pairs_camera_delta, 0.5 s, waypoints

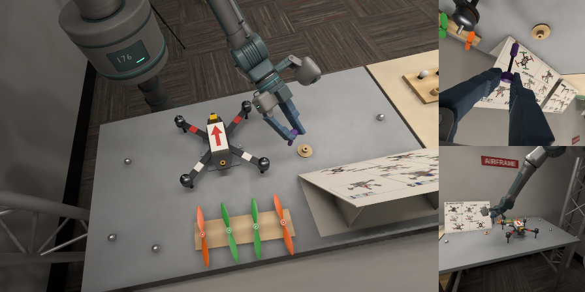R 221 -41 575, 58 80 19, 78 -60 17, 20. Base. Camera 684, -12 -45 -89

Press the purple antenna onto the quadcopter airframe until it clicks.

position x=-198 y=+37 z=-30 rotation rx=+1.4 ry=+4.7 rz=+11.0 grip=-20 | base forward=+0 left=+0 turn_left=+0.0
